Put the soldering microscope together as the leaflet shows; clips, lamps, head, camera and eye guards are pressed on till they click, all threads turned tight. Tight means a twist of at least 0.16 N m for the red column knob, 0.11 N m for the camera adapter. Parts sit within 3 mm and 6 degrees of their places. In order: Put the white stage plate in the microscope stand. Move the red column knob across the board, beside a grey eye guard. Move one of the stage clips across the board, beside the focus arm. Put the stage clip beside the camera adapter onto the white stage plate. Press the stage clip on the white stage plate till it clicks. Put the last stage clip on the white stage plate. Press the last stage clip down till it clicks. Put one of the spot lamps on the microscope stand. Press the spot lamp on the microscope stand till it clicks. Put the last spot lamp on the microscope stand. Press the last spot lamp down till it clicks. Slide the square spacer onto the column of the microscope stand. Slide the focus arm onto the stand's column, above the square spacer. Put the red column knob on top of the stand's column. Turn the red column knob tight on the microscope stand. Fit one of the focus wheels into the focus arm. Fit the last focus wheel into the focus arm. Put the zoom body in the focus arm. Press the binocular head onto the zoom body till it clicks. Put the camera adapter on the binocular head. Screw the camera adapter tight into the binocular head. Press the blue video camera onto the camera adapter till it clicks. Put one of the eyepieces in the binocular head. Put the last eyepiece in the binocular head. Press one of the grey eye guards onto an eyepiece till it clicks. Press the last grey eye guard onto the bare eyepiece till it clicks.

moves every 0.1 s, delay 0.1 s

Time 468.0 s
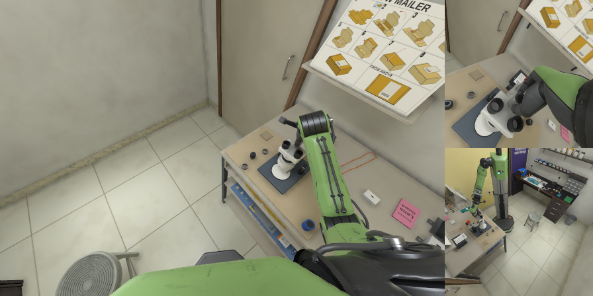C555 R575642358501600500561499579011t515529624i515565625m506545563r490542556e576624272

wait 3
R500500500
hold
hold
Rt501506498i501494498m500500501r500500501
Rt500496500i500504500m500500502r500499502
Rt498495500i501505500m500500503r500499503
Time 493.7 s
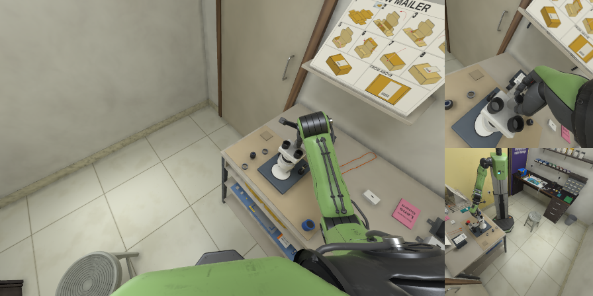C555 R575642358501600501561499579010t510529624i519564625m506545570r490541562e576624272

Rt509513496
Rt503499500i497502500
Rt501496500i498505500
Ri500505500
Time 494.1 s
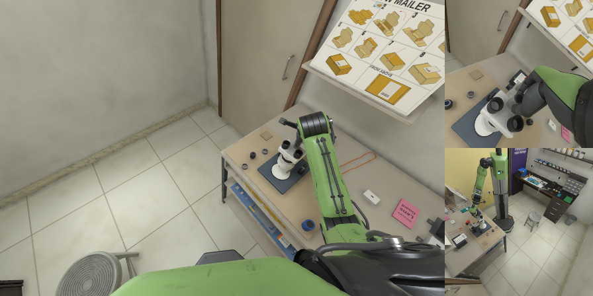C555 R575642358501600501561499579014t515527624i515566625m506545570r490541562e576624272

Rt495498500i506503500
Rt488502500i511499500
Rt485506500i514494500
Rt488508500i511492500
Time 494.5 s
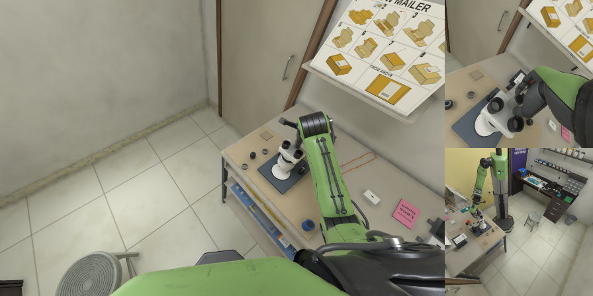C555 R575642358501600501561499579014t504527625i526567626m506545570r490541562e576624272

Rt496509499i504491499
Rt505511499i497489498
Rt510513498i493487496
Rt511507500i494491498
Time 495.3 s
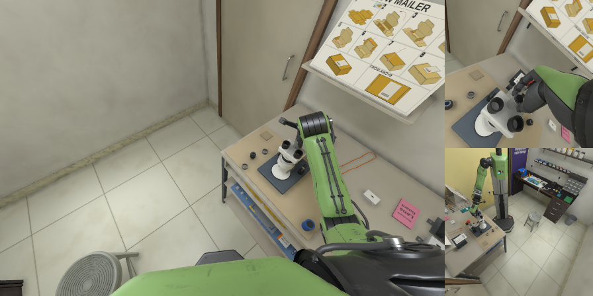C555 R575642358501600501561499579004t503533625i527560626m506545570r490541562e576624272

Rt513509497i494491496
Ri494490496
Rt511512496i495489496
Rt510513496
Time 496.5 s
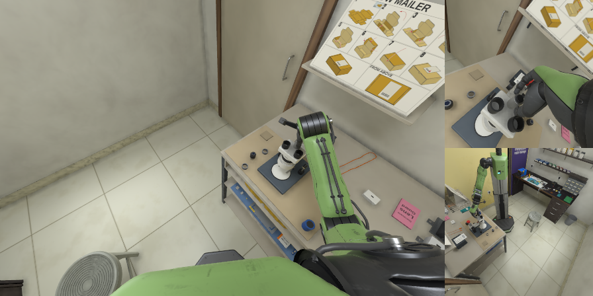C555 R575642358501600501561499579014t504527625i527566626m506545570r490541562e576624272

Rt502511499i499490498
Rt509513498i494488497
Rt509512499i493488497
Rt510507500i494491498
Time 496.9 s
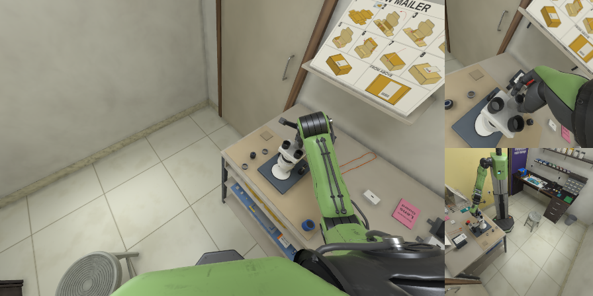C555 R575642358501600501561499579002t502535624i529558625m506545570r490541562e576624272

Rt511507499i495492497
Ri494492496
Rt512508497i494492496
Rt512509497i493491496
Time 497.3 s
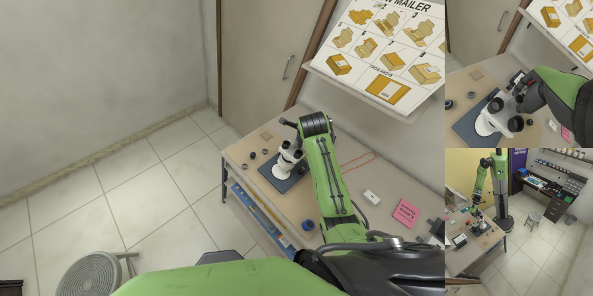C555 R575642358501600501561499579005t504532625i526561625m506545570r490541562e576624272

Rt513510496i494491496
Ri495489496
Rt510513496i496489496
hold
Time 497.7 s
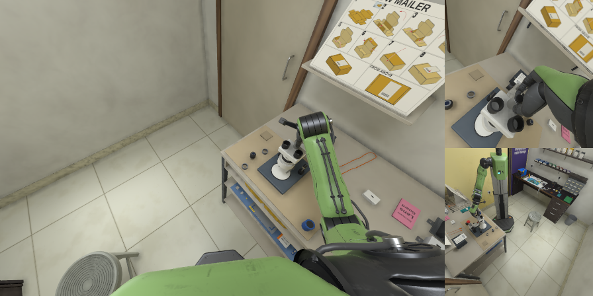C555 R575643358501600501561499579011t512529624i518564625m506545570r490541562e576625271

Rt502498500i498503500
Rt501495499i500505500
Rt499496499i502505500
Rt493498500i507502500
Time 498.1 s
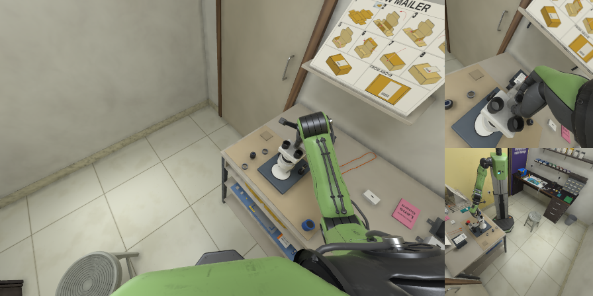C555 R575642358501600501561499579015t515526624i515567625m506545570r490541562e576625272

Rt487503500i512498500
Rt485507500i514493500
Rt489508500i509492500
Rt498509500i502491499
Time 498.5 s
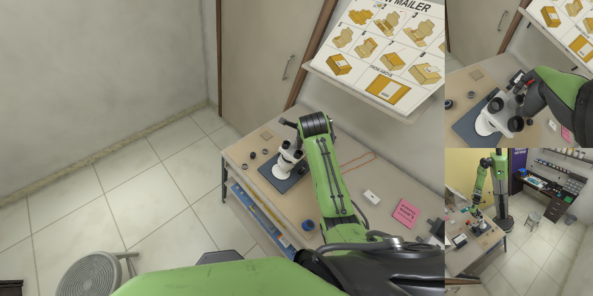C555 R575642358501600501561499579011t501529624i529565625m506545570r490541562e576624272

Rt506512500i495489498
Rt510513499i493487497
Rt511508500i495491498
Rt511507499i495492497
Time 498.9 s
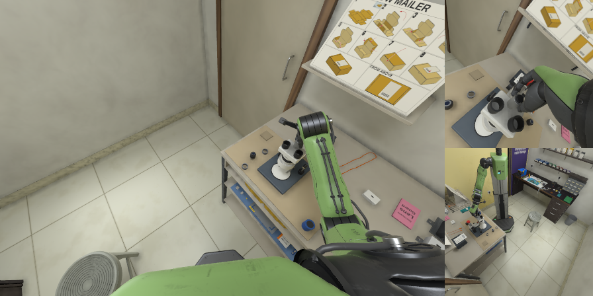C555 R575642358501600501561499579002t501535624i528559626m506545570r490541562e576625272

Rt511507498i494492496
Rt512507498i494492496
Rt512509497i494491496
Rt512510497i494491496
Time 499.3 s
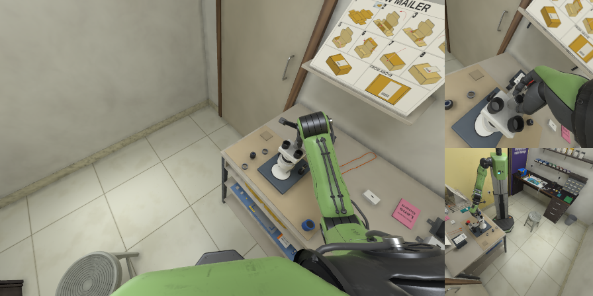C555 R575642358501600501561499579007t506531625i524562625m506545570r490541562e576624272

Rt512511496i494490496
Rt511512496i495489496
hold
Rt503499500i497501500
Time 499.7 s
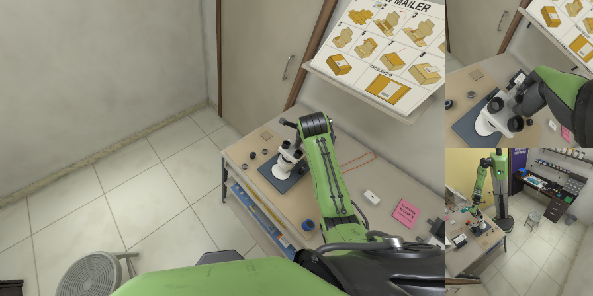C555 R575643358501600501561499579011t514529624i516564625m506545570r490541562e576625271

Rt502496500i499505500
Rt501496500i500505500
Rt496497500i504503500
Rt489501500i510499500
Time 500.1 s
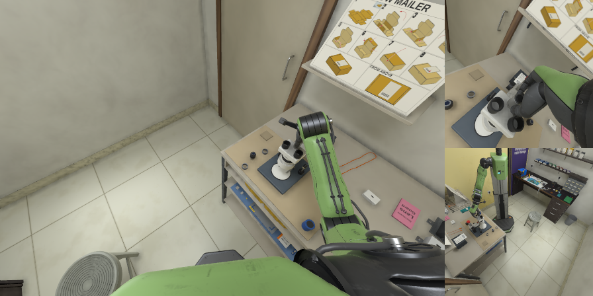C555 R575642358501600501561499579017t515525624i516568625m506545570r490541562e576624272

Rt485505500i514495500
Rt487508500i513493500
Rt494509499i505492499
Rt504511499i498489498
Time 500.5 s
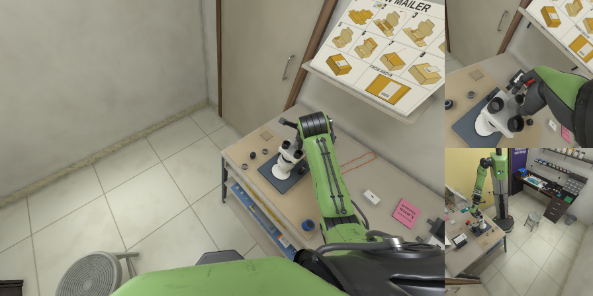C555 R575642358501600501561499579007t499531625i531562625m506545570r490541562e576624272

Rt509513498i493487497
Rt511508500
R500500500i494492498
Rt511507499i494492497
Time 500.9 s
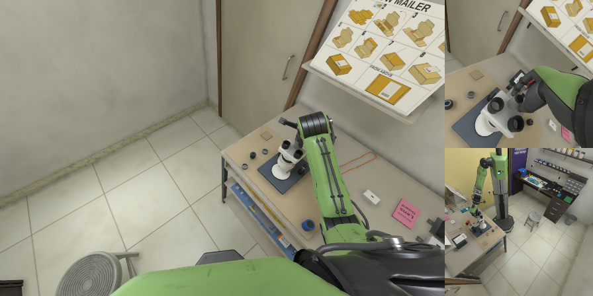C555 R575642358501600501561499579002t502535624i529558625m506545570r490541562e576625272

Rt511508498i494492496
Rt512508497i494491496
Rt512509497i494491496
Rt512510496i494490496
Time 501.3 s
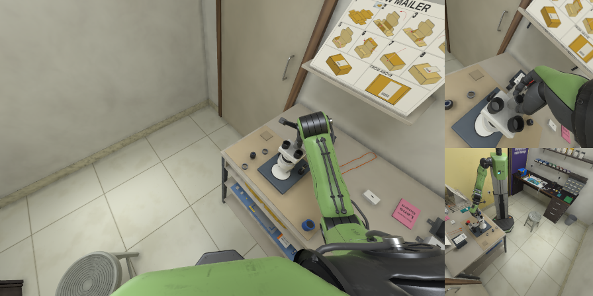C555 R575642358501600501561499579008t507530624i523562626m506545570r490541562e576624272

Rt511512496i495490496
Rt510513496i496489496
Rt504500500i496501500
Rt502497500i498503500
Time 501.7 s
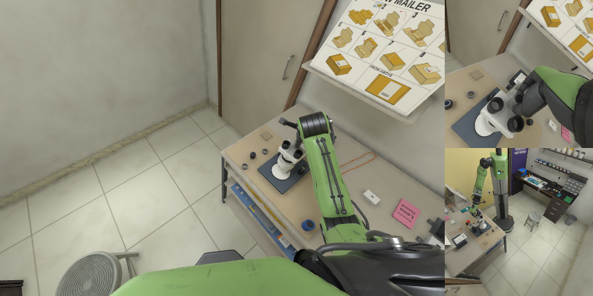C555 R575643358501600501561499579011t515528624i515565625m506545570r490541562e576625272

Rt501496500i500505500
Rt498497500i502504500
Rt492499500i508501500
Rt486504500i513496500
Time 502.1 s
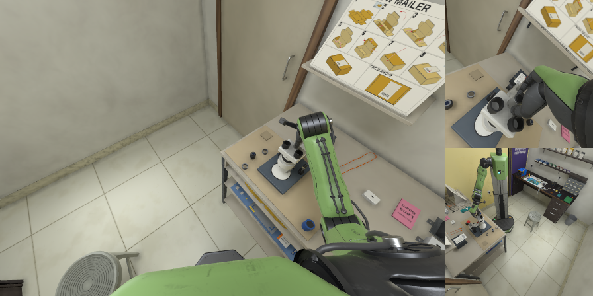C555 R575642358501600501561499579017t512525624i518569625m506545570r490541562e576624271

Rt485507500i514493500
Rt491508500i508492500
Rt501510499i501491499
Rt508512498i495488497
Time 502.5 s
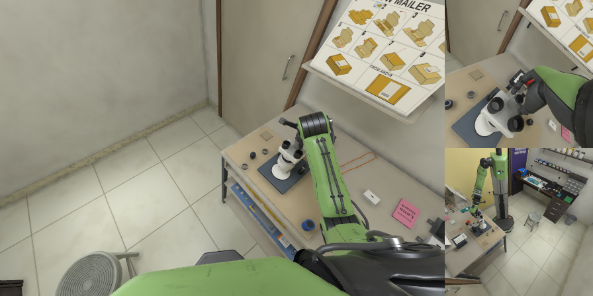C555 R575642358501600501561499579007t498531625i531562626m506545570r490541562e576624272

Rt510513498i493488496
Rt510507499i494491497
Rt510507499i495492497
Rt511507499i495492497
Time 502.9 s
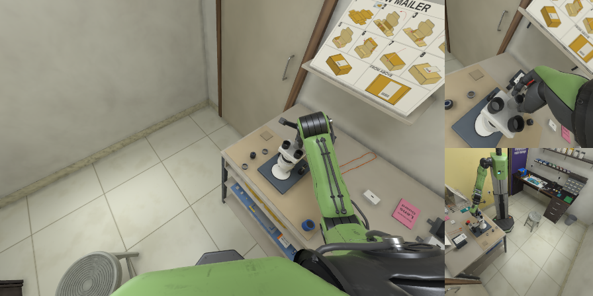C555 R575643358501600501561499579003t502535624i528559625m506545570r490541562e576625272

Rt511508499i495492497
Rt511508498i494491496
Rt511509497i495491496
Rt511510497i495490496
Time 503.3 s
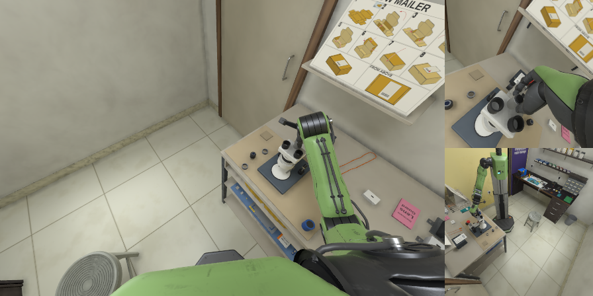C555 R575642358501600501561499579007t505531625i524562626m506545570r490541562e576624272

Ri496490496
Rt509512497
Rt501498500i500502500
Rt499496500i501505500
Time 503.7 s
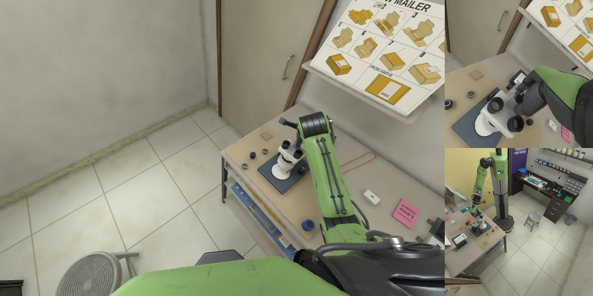C555 R575643358501600501561499579010t510529625i519564625m506545570r490541562e576625272

Ri502504500
Rt496498500i505502500
Rt492502500i508498500
Rt490505500i510494500
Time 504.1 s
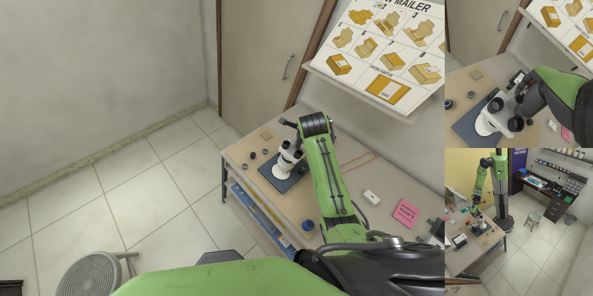C555 R575642358501600501561499579016t507526625i523568625m506545570r490541562e576624272

Rt492507500i507493500
Rt498508499i501492499
Rt506511499i495490498
Rt510513498i493488496
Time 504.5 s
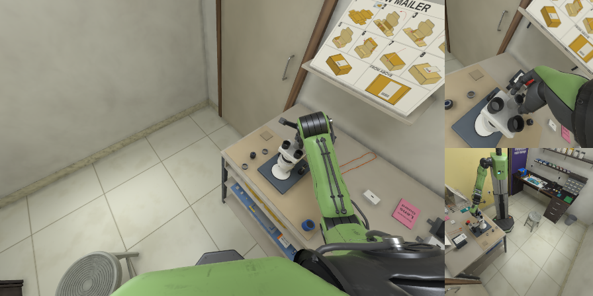C555 R575642358501600501561499579004t499534624i531560625m506545570r490541562e576624272

Rt511507500i494491498
hold
hold
Rt510507499i496491497
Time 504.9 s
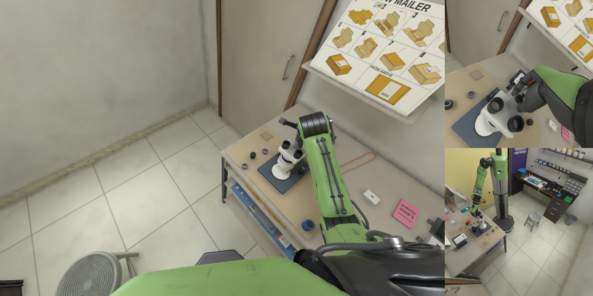C555 R575642358501600501561499579003t503534625i527560626m506545570r490541562e576624272

hold
hold
hold
hold
